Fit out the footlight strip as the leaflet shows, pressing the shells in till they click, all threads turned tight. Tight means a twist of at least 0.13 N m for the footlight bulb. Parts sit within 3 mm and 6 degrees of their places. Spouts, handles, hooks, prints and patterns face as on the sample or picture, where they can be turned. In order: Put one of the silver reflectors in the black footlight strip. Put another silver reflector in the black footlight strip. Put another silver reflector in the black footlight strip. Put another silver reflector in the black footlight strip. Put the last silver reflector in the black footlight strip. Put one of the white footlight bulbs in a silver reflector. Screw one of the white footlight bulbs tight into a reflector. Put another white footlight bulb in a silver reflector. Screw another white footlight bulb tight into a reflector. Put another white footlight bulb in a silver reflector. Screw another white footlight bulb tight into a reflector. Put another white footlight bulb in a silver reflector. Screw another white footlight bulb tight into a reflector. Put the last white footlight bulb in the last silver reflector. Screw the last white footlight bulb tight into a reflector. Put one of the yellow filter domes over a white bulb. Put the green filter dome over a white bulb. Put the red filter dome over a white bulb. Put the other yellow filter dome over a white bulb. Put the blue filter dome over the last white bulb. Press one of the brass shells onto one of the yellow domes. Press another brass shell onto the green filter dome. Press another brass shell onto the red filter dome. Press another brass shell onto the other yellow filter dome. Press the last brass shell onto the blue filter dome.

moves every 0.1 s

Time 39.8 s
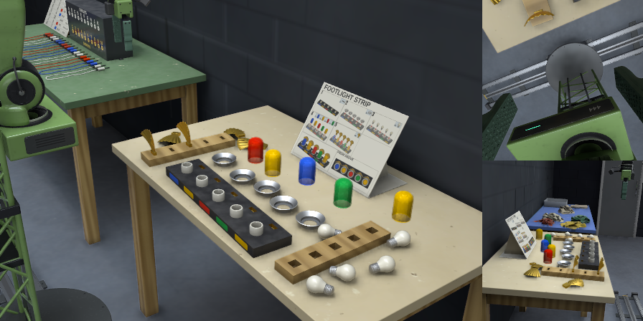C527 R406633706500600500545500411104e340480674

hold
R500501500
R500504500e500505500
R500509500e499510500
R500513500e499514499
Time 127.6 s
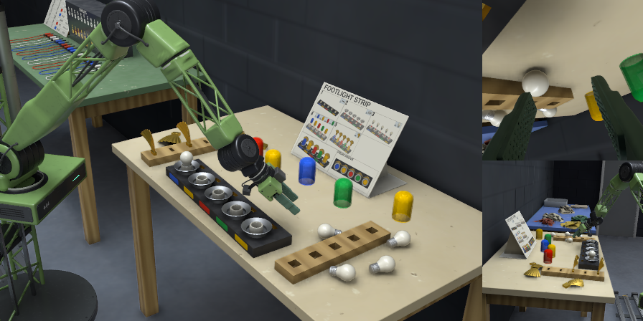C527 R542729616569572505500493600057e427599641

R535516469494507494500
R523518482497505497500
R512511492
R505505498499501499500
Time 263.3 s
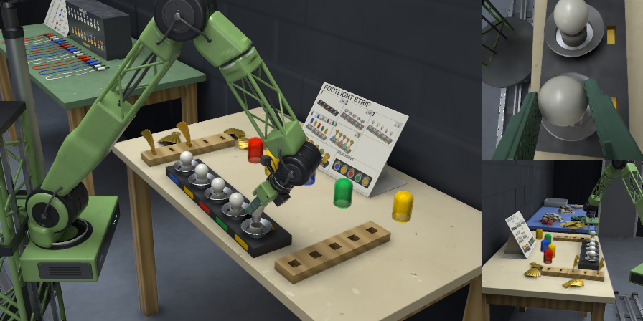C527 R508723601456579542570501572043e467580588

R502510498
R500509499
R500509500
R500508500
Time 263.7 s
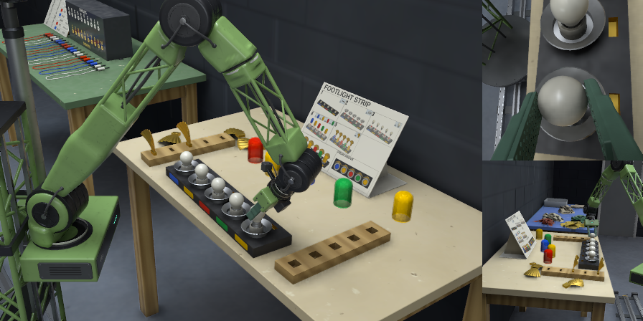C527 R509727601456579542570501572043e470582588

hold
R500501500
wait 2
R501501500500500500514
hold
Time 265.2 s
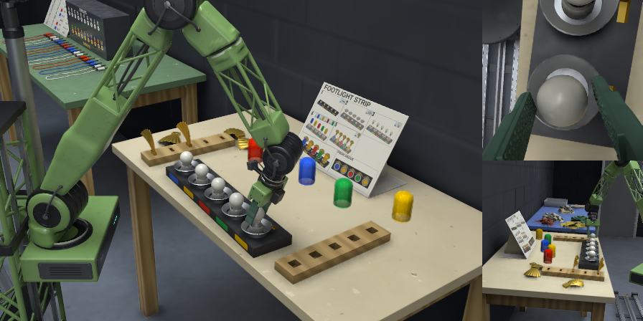C527 R509728600478595521557496582057e458573596

R503500497484478476500
R503501498489479484500
R501500499494483492500
R501501499497491497500
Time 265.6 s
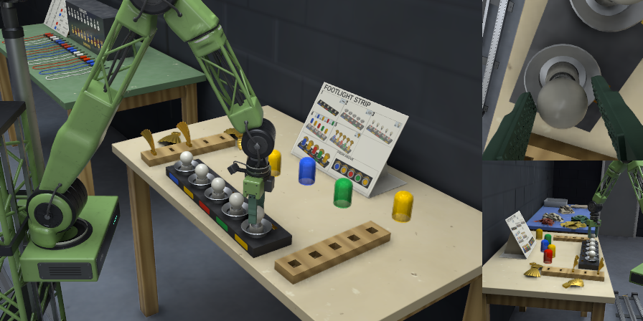C527 R510728599499600502532499595057e449567603

hold
R500500500
hold
R500500500500500500485
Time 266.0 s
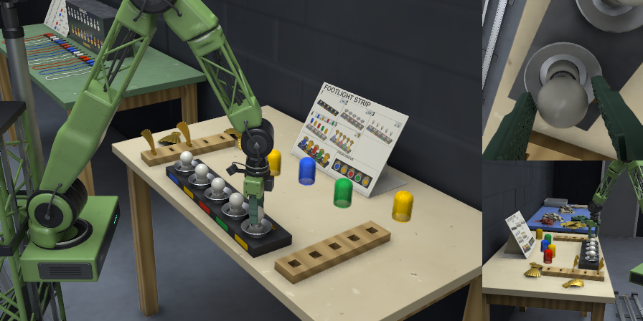C527 R510729599500600500528500596057e449567603

R500499500
R500499499500503500500
R500500499500517500500
R500500499500532500500
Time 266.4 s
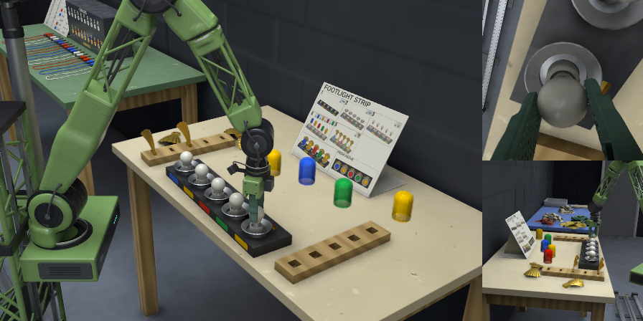C527 R510728599500600500532500595043e449567603

R500500500500539500500
R500500500500541500500
R500500499500541500500
R500500499500541500500
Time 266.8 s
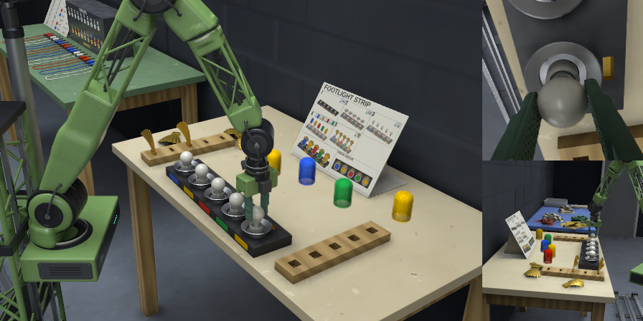C527 R510729599500600500584500554043e449567603

R500500499500540500500
R500500499500540500500
R500500499500541500500
R500500499500541500500
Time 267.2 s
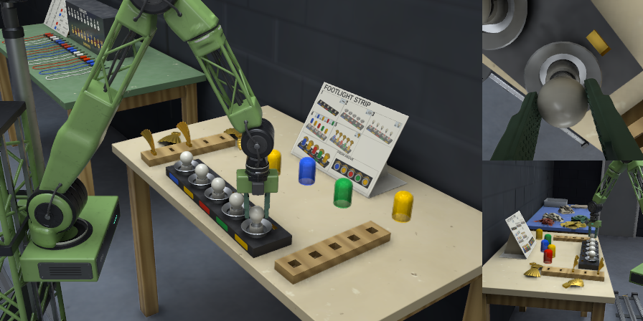C527 R511729599500600500600500496043e449567603

R500500499500540500500
R500500499500540500500
R500500499500540500500
R500500499500540500500
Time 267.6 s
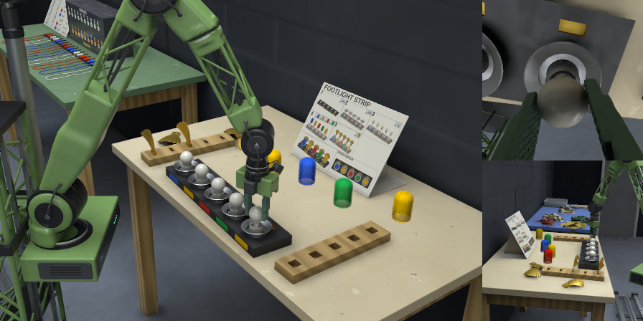C527 R511729599500600500579500439043e449567603

R500500499500540500500
R500500499500541500500
R500500499500541500500
R500500499500540500500
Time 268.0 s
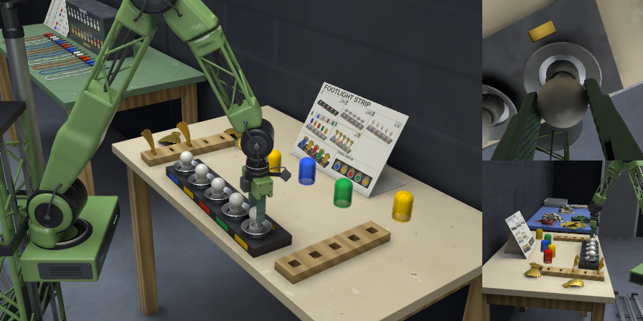C527 R511729599500600500529500404043e449567603

R500500499500540500500
R500500499500540500500
R500500499500540500500
R500500500500541500500
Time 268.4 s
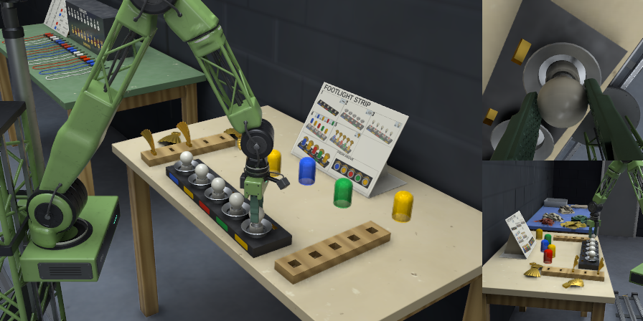C527 R511729599500600500469500405043e449567603

R500500500500541500500
R500500500500540500500
R500500499500540500500
R500500500500540500500
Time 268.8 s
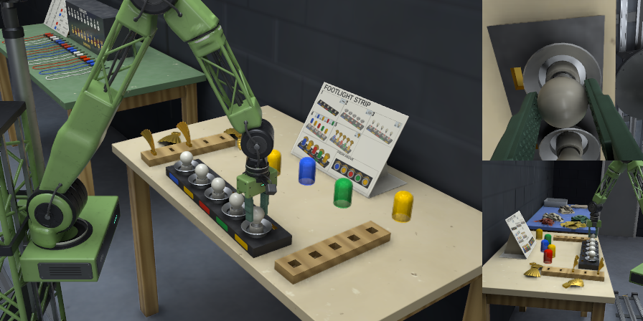C527 R511729599500600500419500441043e449568603

R500500500500540500500
R500500500500540500500
R500500500500541500500
R500500500500541500500
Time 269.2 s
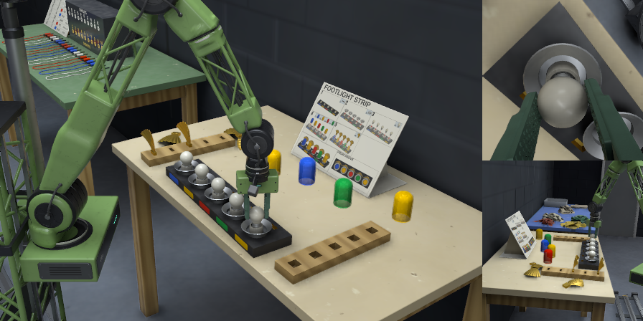C527 R511729599500600500400500499043e450568603

R500500500500540500500
R500500500500540500500
R500500500500540500500
R500500500500540500500
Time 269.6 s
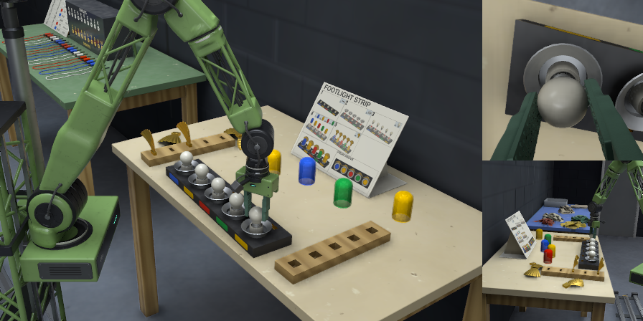C527 R510729599500600500418500557043e450568603

R500500500500541500500
R500500500500541500500
R500500500500540500500
R500500500500537500500
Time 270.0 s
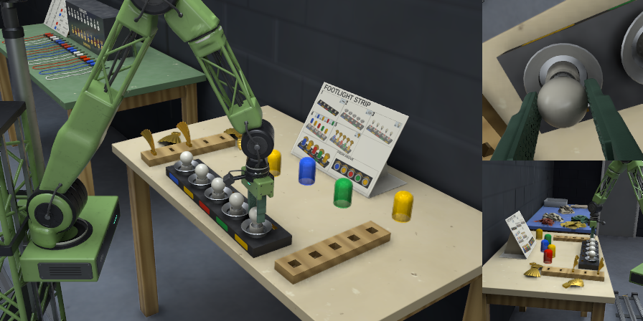C527 R510729599500600500466500594043e450568603

R500500500500523499500
R500500500500508499500
hold
hold
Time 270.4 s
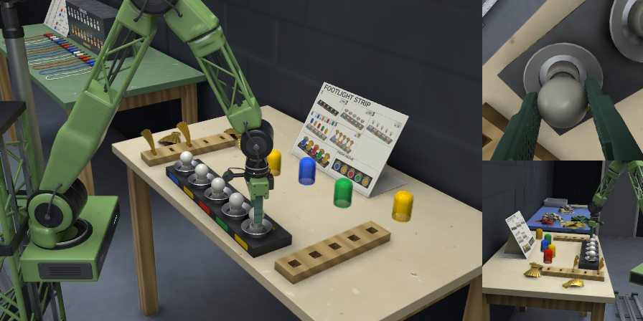C527 R510729599501600500486500599043e450568603

R500499499500500500512
hold
hold
hold
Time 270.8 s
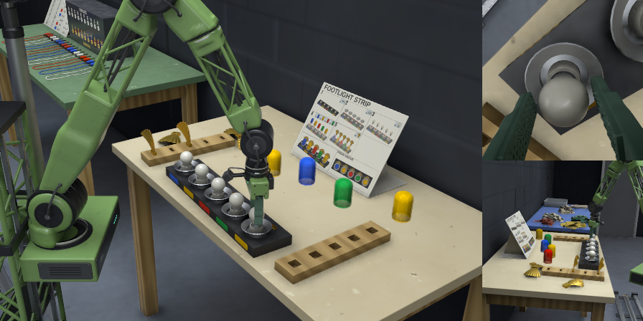C527 R510729598501600500486500599055e449567603

R500501500500490500500
R500501500500474500500
R500500500500464500500
R500499500500460500500
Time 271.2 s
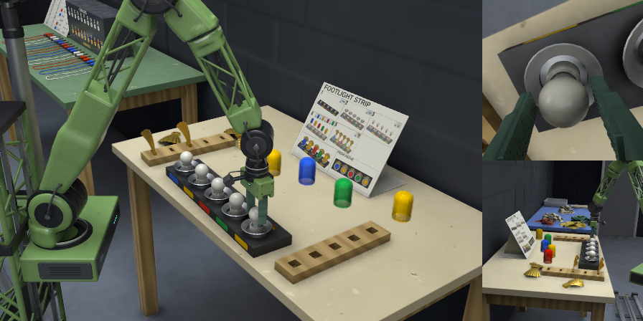C527 R510729599501600500454500589055e449568603

R500500500500460500500
R500500500500460500500
R500500500500460500500
R500500500500459500500
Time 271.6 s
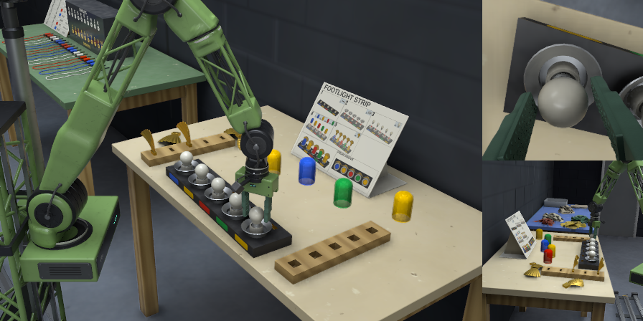C527 R510729599500600500411500547055e449568603

R500500500499459500500
R500500500499460500500
R500500501500460500500
R501500500500460500500
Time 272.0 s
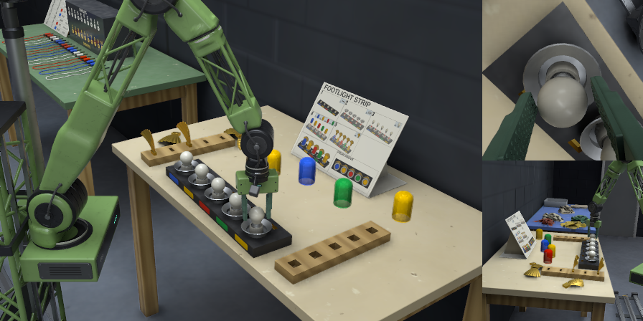C527 R511729599500600500401500486055e449568603

R500500500500460500500
R500500500500460500500
R500500500500460500500
R500500500500460500500
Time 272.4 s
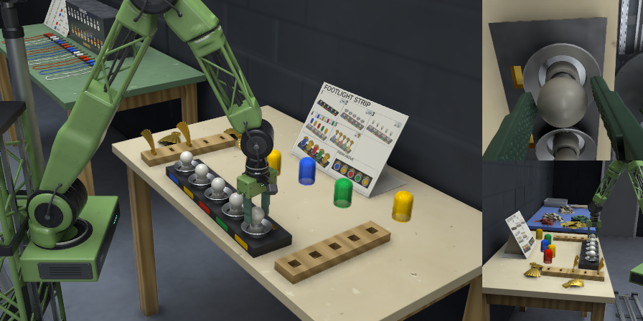C527 R511729599501600500432500426055e449568603

R500500500500460500500
R500500500500460500500
R500500500500459500500
R500500500500459500500
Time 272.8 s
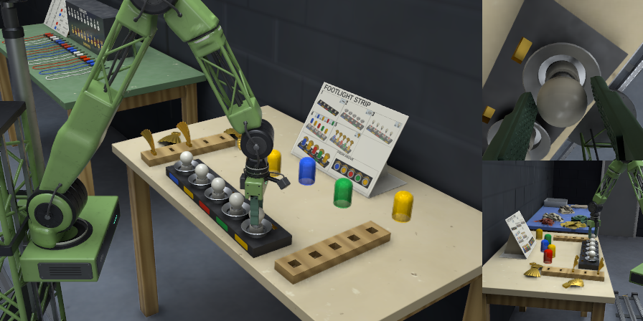C527 R511729599500600500488500401055e449568603

R500500500499460500500
R500500500499460500500
R500500500500460500500
R500500500500460500500
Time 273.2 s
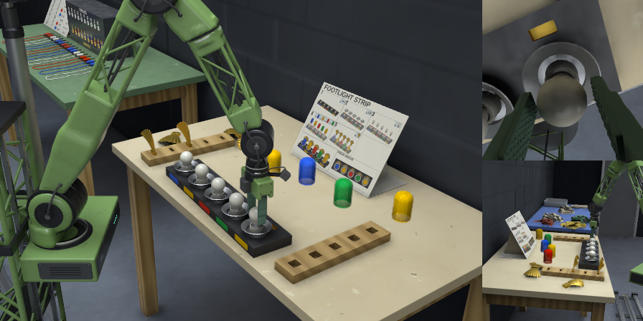C527 R511729599500600500547500412055e449568603

R500500500500460500500
R500500500500460500500
R500500500500460500500
R500500500500459500500
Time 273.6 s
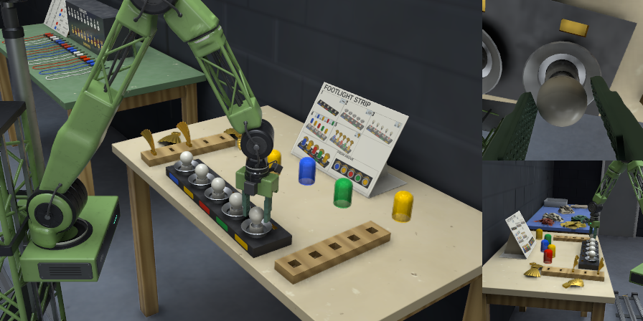C527 R511729599500600500589500455055e450568603

R500500500500459500500
R500500500500460500500
R500500500499460500500
R500500500499460500500
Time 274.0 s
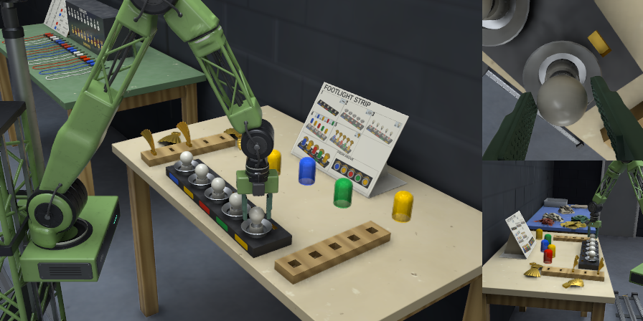C527 R511729599500600500600500508055e450568603

R500500500500460500500
R500500500500460500500
R500500500500469500500
R500500500500485500500
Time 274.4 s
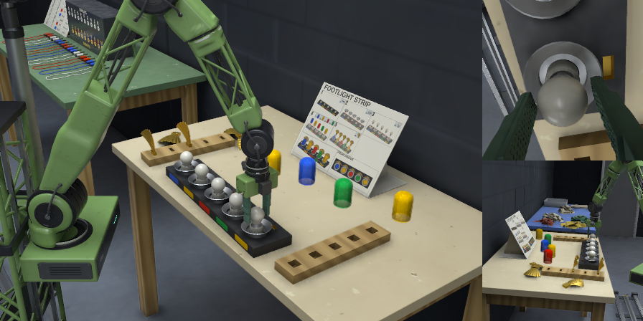C527 R511729599500600500579500561055e450568603

hold
hold
R500500500500500500486
hold
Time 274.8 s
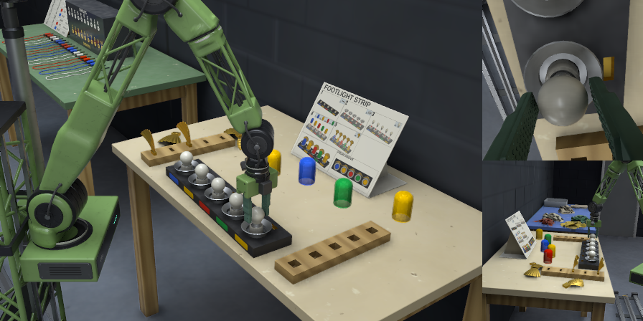C527 R511729599500600500578500562047e450568603

hold
hold
R500500500500503500500
R500500500500518500500
